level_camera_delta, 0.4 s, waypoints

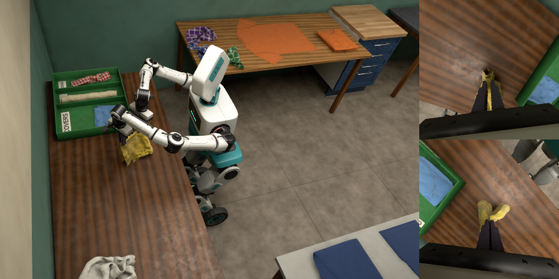R -228 1405 1277, -12 99 -4, 82 8 -57, 2. L -300 1403 1174, -1 99 11, -82 -8 57, 9. Base. Camera 1606, 9 74 66, 99 -12 0

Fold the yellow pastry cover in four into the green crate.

R469473507506475510498 L493473493508476510496 B500500500
